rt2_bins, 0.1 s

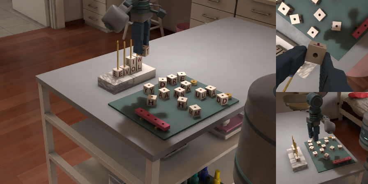R 593 90 188, 0 0 -100, -47 88 0, 29. Base. Camera -387 827 679, 70 -53 -47, -59 -81 2

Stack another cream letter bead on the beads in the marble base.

0 136 126 131 128 128 151 183 128 128 128
